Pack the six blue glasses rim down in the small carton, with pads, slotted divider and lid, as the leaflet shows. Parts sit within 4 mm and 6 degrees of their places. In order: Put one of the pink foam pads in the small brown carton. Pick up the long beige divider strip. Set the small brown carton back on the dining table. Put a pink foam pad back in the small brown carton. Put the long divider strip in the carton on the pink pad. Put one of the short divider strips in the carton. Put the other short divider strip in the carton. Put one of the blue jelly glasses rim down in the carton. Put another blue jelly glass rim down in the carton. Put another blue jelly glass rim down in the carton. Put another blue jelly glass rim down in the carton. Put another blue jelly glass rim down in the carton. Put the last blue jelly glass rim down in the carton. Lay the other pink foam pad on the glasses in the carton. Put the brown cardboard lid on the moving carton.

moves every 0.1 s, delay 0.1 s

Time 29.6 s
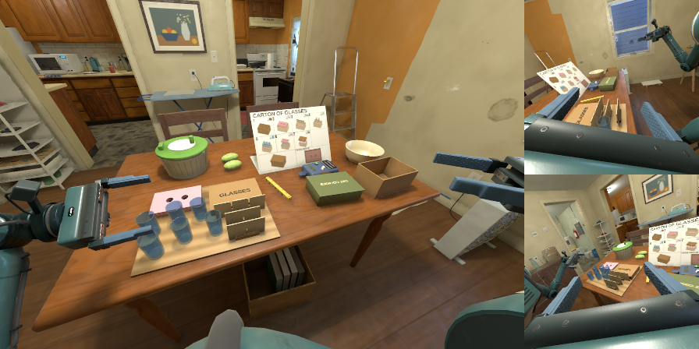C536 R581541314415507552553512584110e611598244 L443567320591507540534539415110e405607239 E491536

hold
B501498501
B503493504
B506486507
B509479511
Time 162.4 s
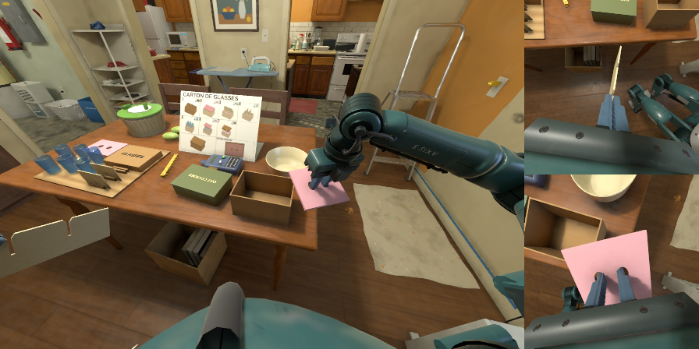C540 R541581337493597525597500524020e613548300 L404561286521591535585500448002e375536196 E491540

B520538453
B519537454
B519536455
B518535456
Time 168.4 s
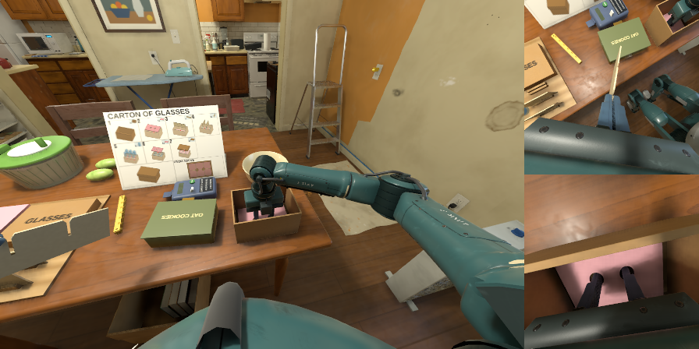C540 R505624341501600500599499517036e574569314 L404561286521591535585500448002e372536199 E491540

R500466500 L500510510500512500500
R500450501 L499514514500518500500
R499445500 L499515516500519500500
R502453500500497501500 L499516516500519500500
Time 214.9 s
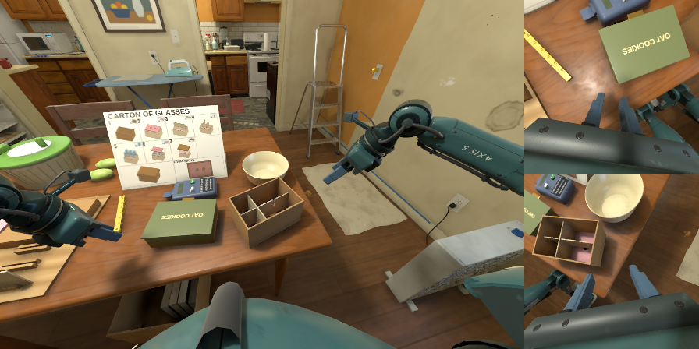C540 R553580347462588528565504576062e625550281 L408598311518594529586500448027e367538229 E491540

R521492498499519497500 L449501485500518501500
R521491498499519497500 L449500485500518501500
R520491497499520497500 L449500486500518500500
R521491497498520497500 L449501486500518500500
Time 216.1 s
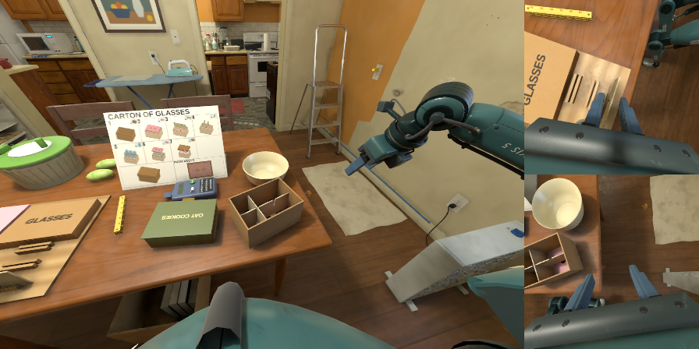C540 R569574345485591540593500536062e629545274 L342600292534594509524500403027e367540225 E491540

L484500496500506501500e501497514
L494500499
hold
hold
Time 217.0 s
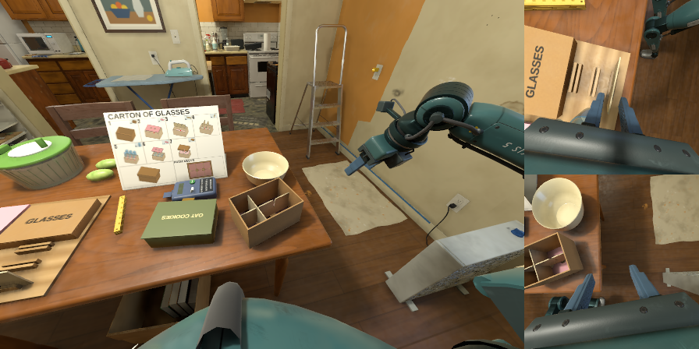C540 R569574345485591539593500536062e629544274 L335601290534594506516500401027e367538233 E491540

L503519500
L503518501
L503517501
L502510500
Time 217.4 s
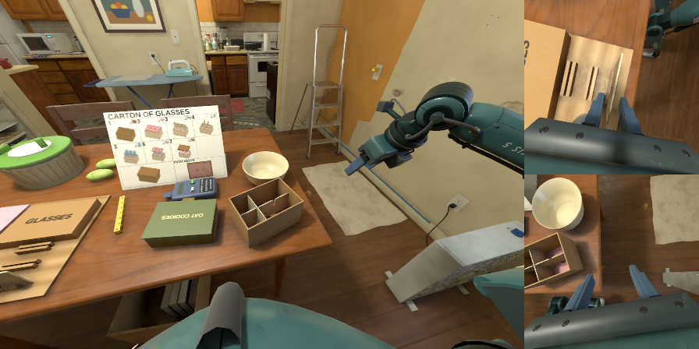C540 R569574345485591539593500536062e629544274 L336610290534594506516500401027e367540233 E491540

L501503500
hold
L500500500500499500473
hold
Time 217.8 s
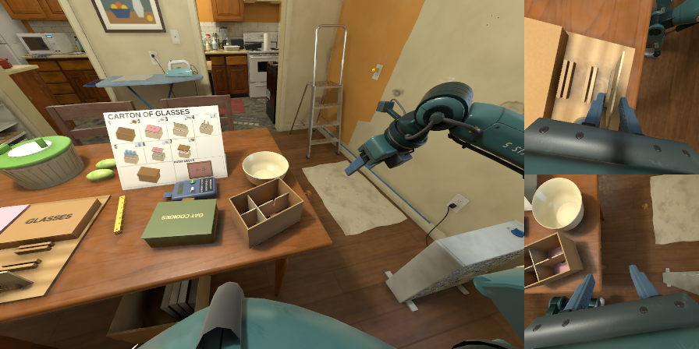C540 R569574345485591539593500536062e629544274 L337612290534594506516500401027e367540233 E491540

L500500500500500500500
hold
hold
hold
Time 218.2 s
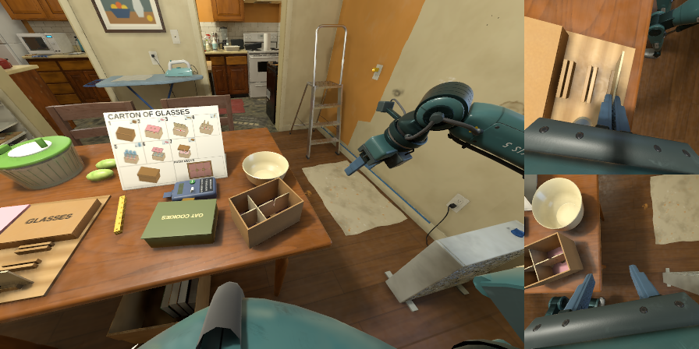C540 R569574345485591539593500536062e629544274 L337612290534594506517500401002e367540233 E491540

hold
hold
L500477500
L500453500
L499442500
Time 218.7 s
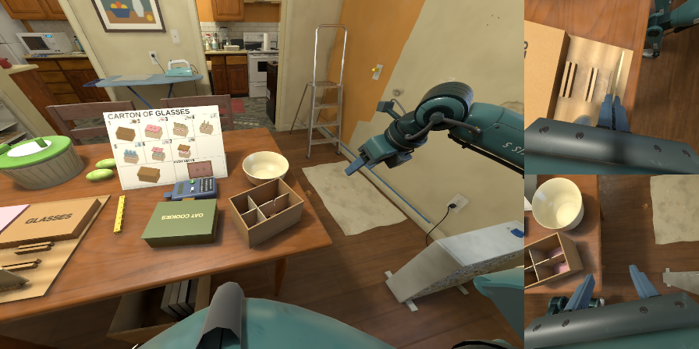C540 R569574345485591539593500536062e629544274 L337606290534594505517500401002e367540232 E491540

L502444499
L512452503499497500500
L525463507499494500500
L539478511499490500500
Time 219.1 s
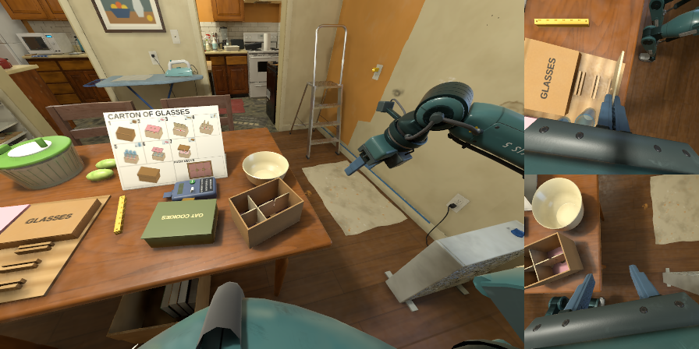C540 R569574345485591539593500536062e629544274 L340584291533594507520500402002e367537228 E491540

L548491514500488500500
L553497516500487499500
L554498517500487499500
L554498517500486499500
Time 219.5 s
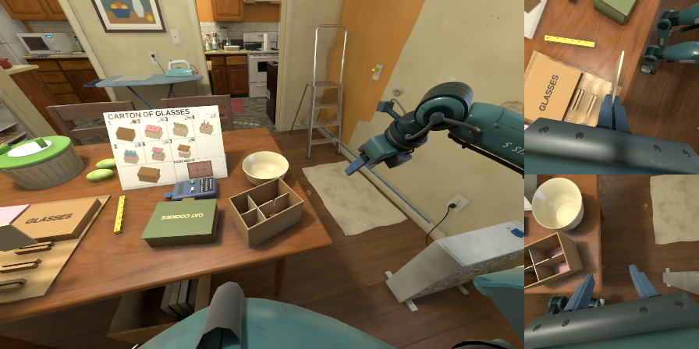C540 R569574345485591539593500536062e629544274 L361580297531594512537500407002e367539221 E491540

L554498516500486500500
L554498516501487500500
L554498517501487499500
L554498517500486499500
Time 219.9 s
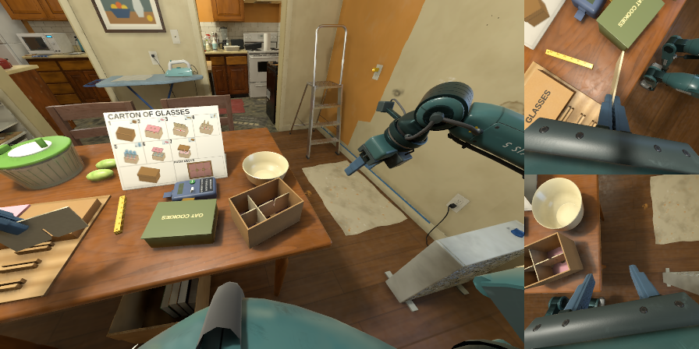C540 R569574345485591539593500536062e629544274 L384579304528594519554501416002e367539220 E491540

Re501500500 L553498517500486499500e499489518
L553498517500487500500e501486523
L553497517501487500500e502483528
L553497517500486500500e503482532
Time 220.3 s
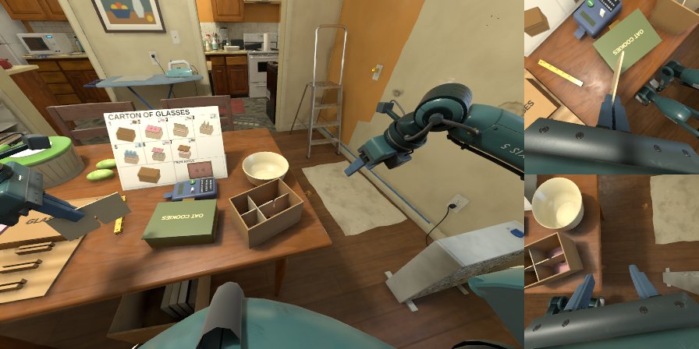C540 R569574345485591539593500536062e629545274 L407578311524594524570500428002e367535227 E491540

L553497516500486499500e507479538
L553498516500487499500e510478541
L553498517501487500500e515476545
L553498517501486500500e520474547
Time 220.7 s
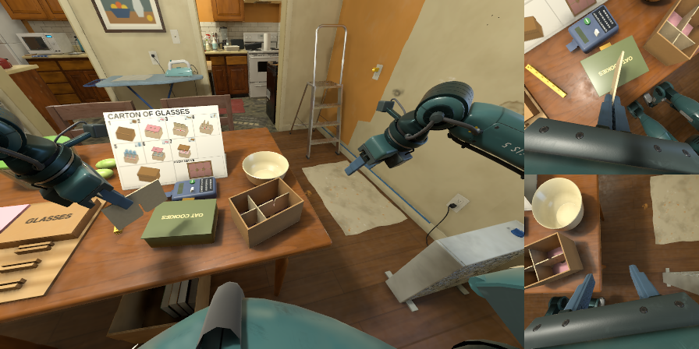C540 R569574345485591539593500536062e629545274 L433576319518594528584500445002e372524248 E491540

L553497516501486500500
L553497516500487499500
L553497516500487499500
L552497516501486499500
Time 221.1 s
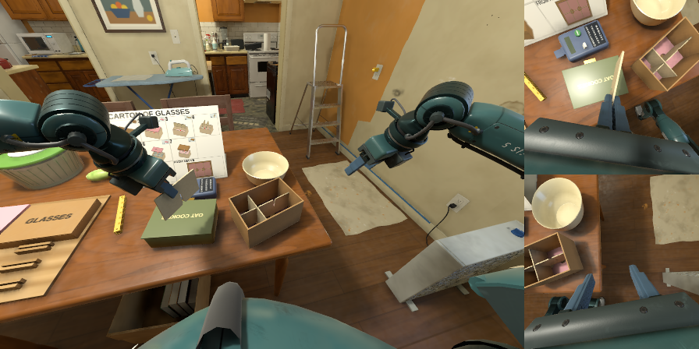C540 R569574345485591539593500536062e629545274 L453575325513594531592500460002e381516264 E491540

L552497516501486500500e547480541
L553497516500487500500e552482538
L553497516500487500500e554486534
L553498515501486499500e555491529
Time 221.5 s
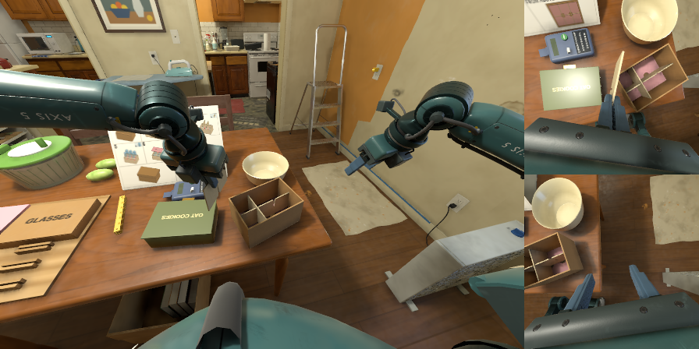C540 R569574345485591539593500536062e629545274 L475574331507594533598500479002e401508282 E491540

L552500515501486499500e557495525
L552506515501487500500
L550513515501487500500
L548521514501487500500
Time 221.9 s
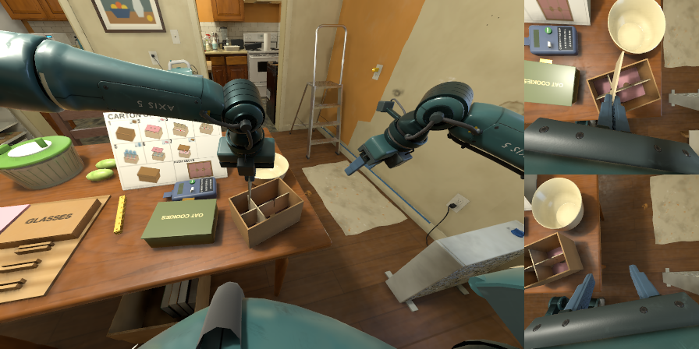C540 R569574345485591539593500536062e629545274 L498576338500594534600501500002e426506293 E491540

L543525513500487499500
L528519508500491499500
L512509504
L503502502501499500500
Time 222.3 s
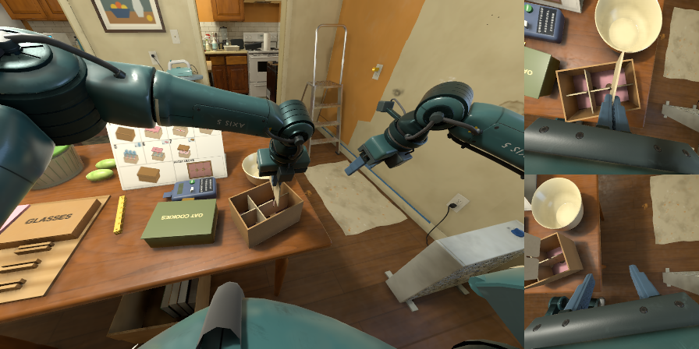C540 R569574345485591539593500536062e629545274 L513584342495594533599500515002e447512299 E491540

L501501501
hold
hold
hold
hold
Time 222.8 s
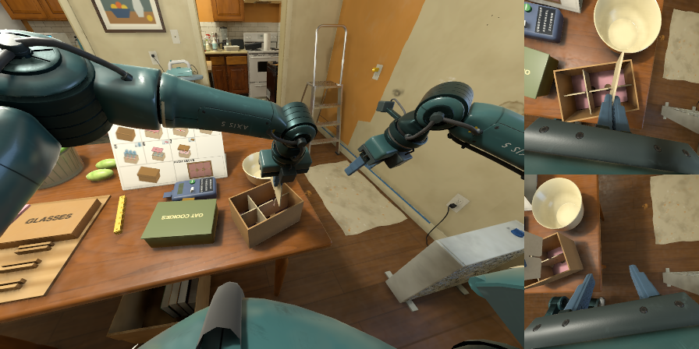C540 R569574345485591539593500536062e629545274 L514584342494594534599500516002e449513299 E491540

L499506500
L498512500500501500500
L499514500
L500512500500499500500
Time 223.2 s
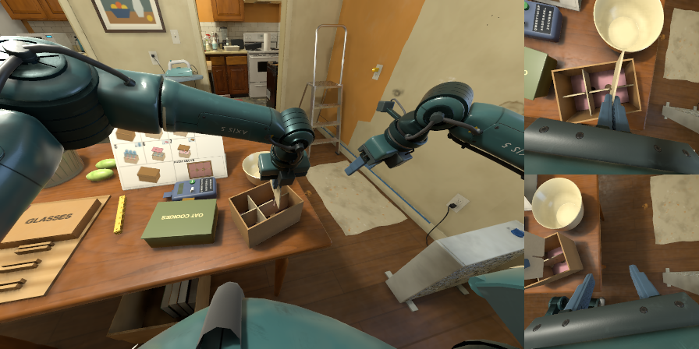C540 R569574345485591539593500536062e629545274 L513588342495594534599500515002e448514299 E491540

L501509500500493500500
L502505501500487500500
L503503501500483500500
L503503500500483500500
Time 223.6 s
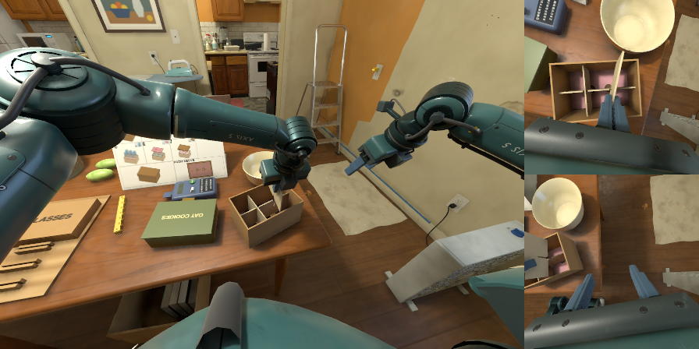C540 R569574345485591539593500536062e629545274 L514591343489594532595500531002e453516300 E491540

L503504500500483500500
L502504500501484500500
L501507500501490500500
L500510500
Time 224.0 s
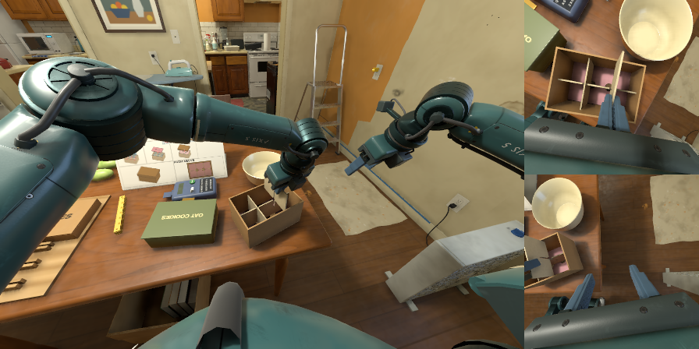C540 R569574345485591539593500536062e629545274 L515593343483594530587500550002e457518299 E491540

L500511501
L500511500
L500507500
hold
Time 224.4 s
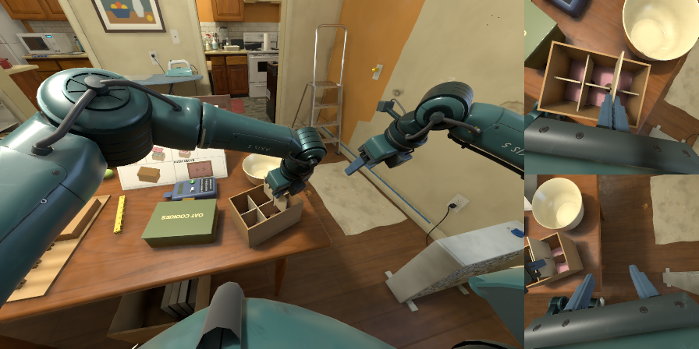C540 R569574345485591539593500536062e629545274 L515597343482594530586500551002e459520300 E491540

hold
hold
L500511500
L500521500
L500526500
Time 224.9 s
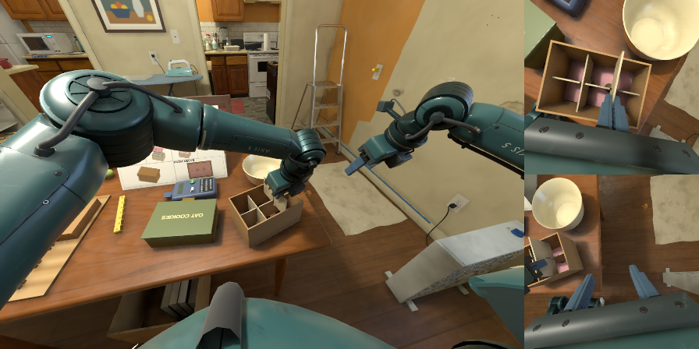C540 R569574345485591540593500536062e629545274 L515599343482594530586500551002e459521300 E491540

L500525500e501520504
L500521500e499520504
L500515500
L500507500
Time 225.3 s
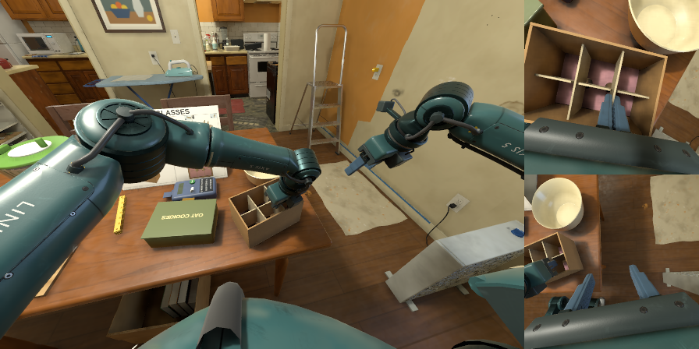C540 R569574345485591539593500536062e629545274 L515610343482594530586500551002e460530302 E491540

hold
hold
L500500500500500500517
hold
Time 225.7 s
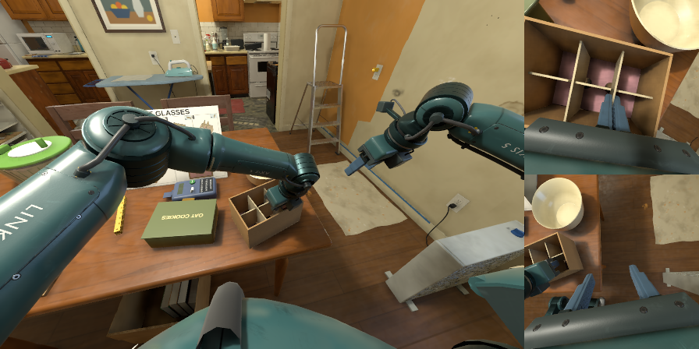C540 R569574345485591539593500536062e629545274 L515611343483594530586500551002e460530302 E491540

hold
hold
L500491500
L500474500
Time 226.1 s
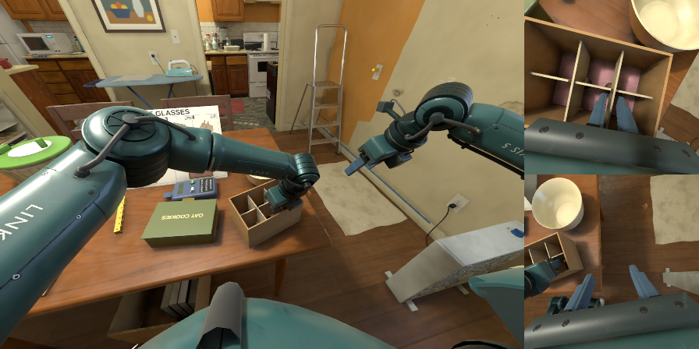C540 R569574345485591539593500536062e629545274 L515611343482594530586500551019e460530302 E491540

L500461500
L500457500
L500467500499500500500
L499484500
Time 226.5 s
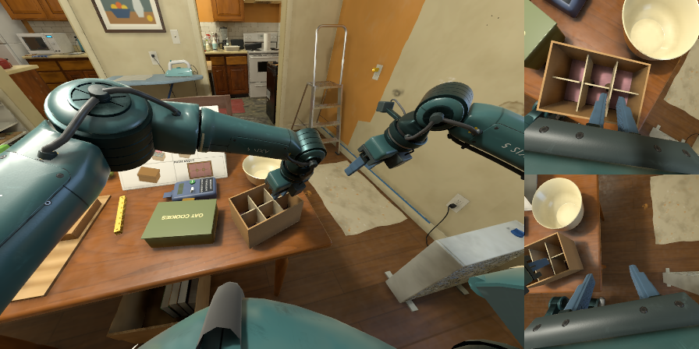C540 R569574345485591539593500536062e629545274 L515595343483594530586500550019e458522301 E491540

hold
L500501500
hold
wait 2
B500502501
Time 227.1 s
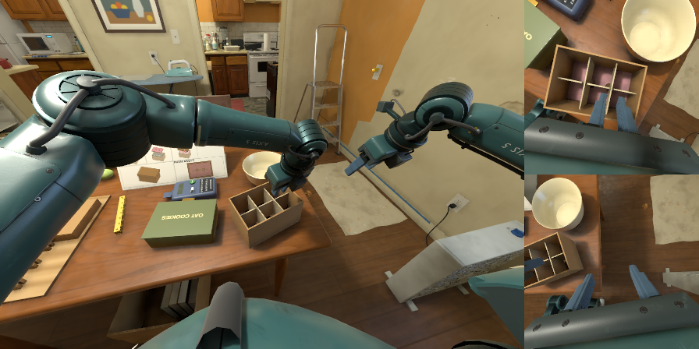C540 R569574345485591539593500536062e629545274 L515593343483594530586500551019e457521300 E491540

B499506502
B499510504
B498514505
B498518506
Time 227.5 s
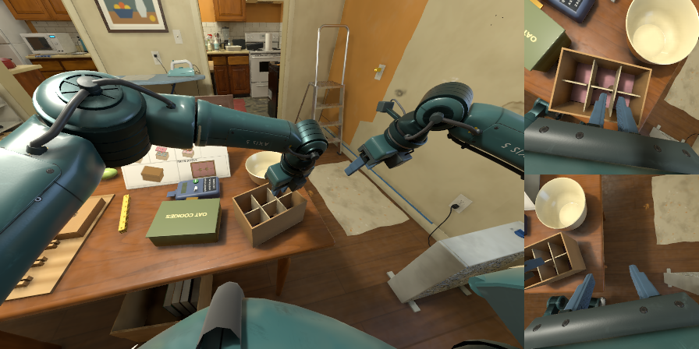C540 R569574345485591539593500536062e630545274 L515593343483594530586500551019e458521301 E491540

B497522508
B497525509
B496528510
B496530511
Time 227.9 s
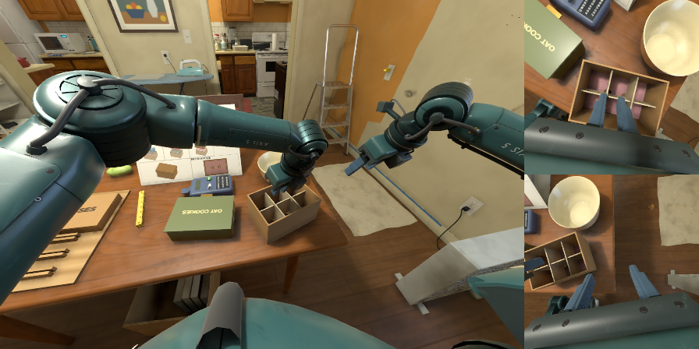C540 R569574345485591539593500536062e631545274 L515593343483594530586500551019e459521301 E491540

B496533513
B495535513
B495537514
B495538514
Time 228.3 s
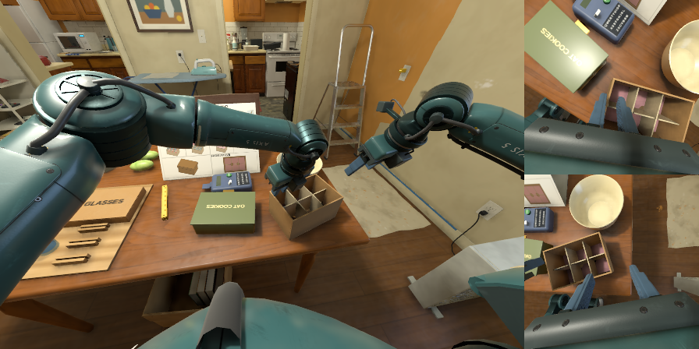C540 R569574345485591539593500536062e631545274 L515593343483594529586500551019e459521301 E491540

B495538514
B495539514
B495539514
B495538514
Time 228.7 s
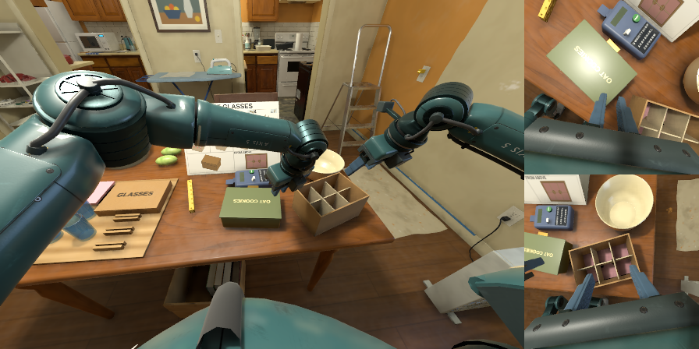C540 R569574345485591539593500536062e631545274 L514593343483594530586500551019e459521301 E491540

B495536514
B495535513
B495534512
B496532512
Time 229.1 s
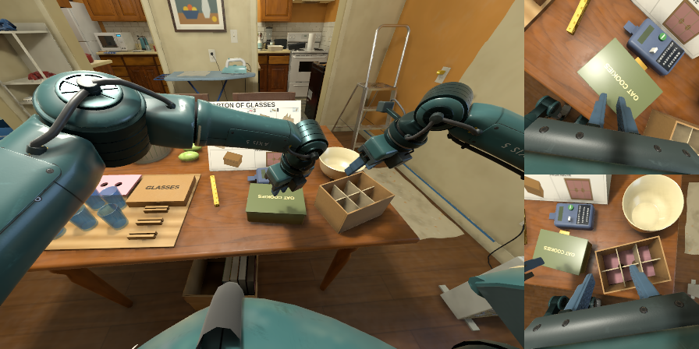C540 R569574345485591539593500536062e631545274 L515593343483594530586500551019e459521301 E491540

B496529511
B497525510
B497522508
B498518507
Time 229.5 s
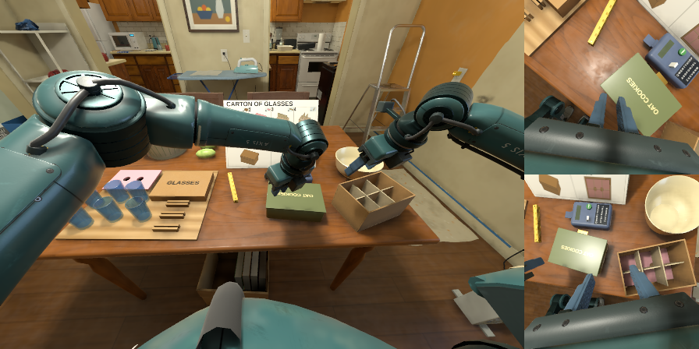C540 R569574345485591540593500536062e630545274 L515593343483594530586500551019e458521301 E491540

B498515505
B499511504
B499507502
hold
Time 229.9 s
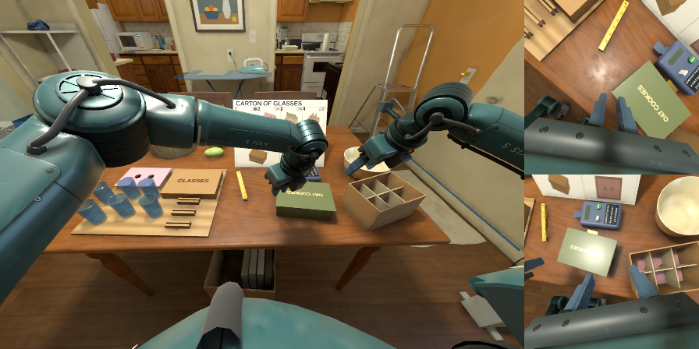C540 R569574345485591540593500536062e630545274 L515593343483594530586500551019e457521301 E491540

hold
hold
hold
hold
L478501501500502500540
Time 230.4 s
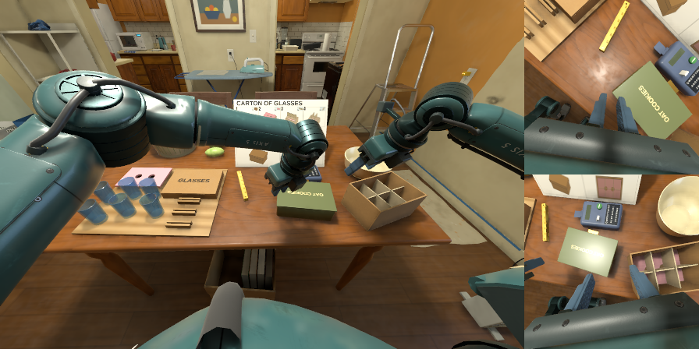C540 R569574345485591539593500536062e629545274 L515593343483594530586500551019e457521300 E491540

L457502502500503500540
L446502503501504500540
L447503502501504500532
L448503501500504501500
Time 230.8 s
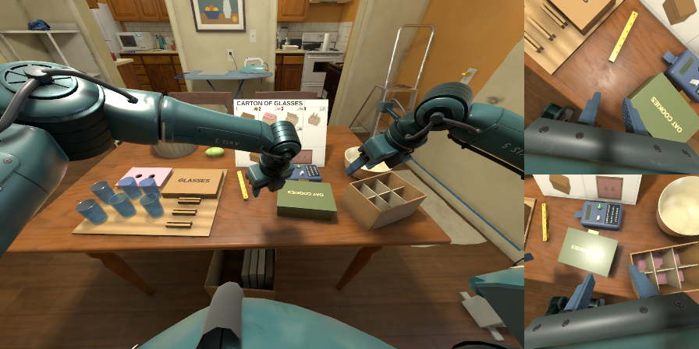C540 R569574345485591539593500536062e629545274 L500594343484594531588500547043e443518301 E491540

L448503502500504501500
L447503502500503500500
L447503502500503500500
L448502502500504500500e459497482
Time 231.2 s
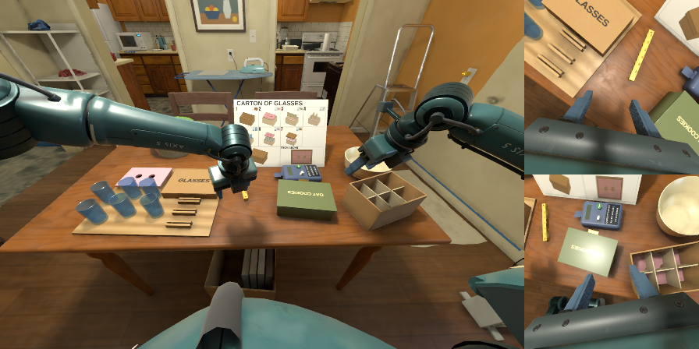C540 R569574345485591539593500536062e629545274 L478595344485593532591500542066e422517297 E491540

L448502502500504501500
L448503502501504501500
L448503502501504500500
L448503502500504500500
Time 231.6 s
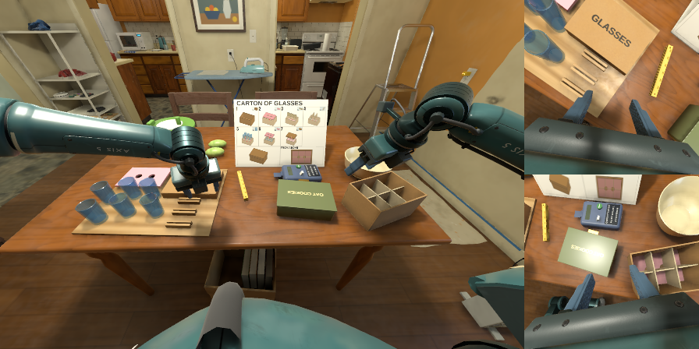C540 R569574345485591539593500536062e629545274 L455597345487593534593500536066e404516288 E491540

L448503501500503501500e469505475
L448503501500503501500e471504473
L448502502500504500500e473504472
L448502502501504500500e474509472
